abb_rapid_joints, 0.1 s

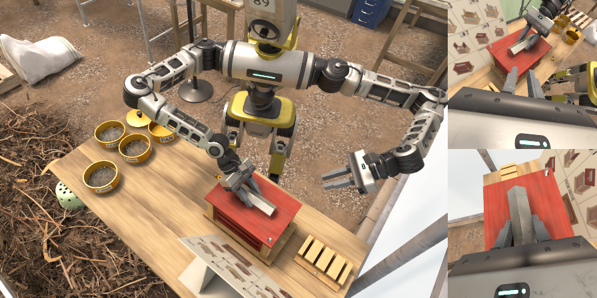R joints 97 29 -111 110 -112 29 30, 448 48 178, 30 64 -71, 91 -42 0, 40. L joints 73 84 -68 110 -44 63 -62, 405 246 290, 18 -80 -57, -98 -22 0, 22. Torso joints 441. Base. Camera 916 61 1012, -60 -14 -79, -25 97 1
T_ROB_R: MoveAbsJ [96.6,28.9,-111.1,109.8,-112.4,29.0,30.1], vmax, fine, tool0;
T_ROB_R: g_MoveTo 39.7;
T_ROB_L: MoveAbsJ [72.6,84.1,-68.3,109.7,-43.7,62.9,-62.1], vmax, fine, tool0;
T_ROB_L: g_MoveTo 21.7;
Set_torso [440.7];
Set_base [0.0,0.0,0.0];

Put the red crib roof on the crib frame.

T_ROB_R: MoveAbsJ [96.2,28.9,-111.1,109.7,-112.9,28.9,30.2], vmax, fine, tool0;
T_ROB_R: g_MoveTo 29.6;
Set_base [0.0,0.1,0.0];
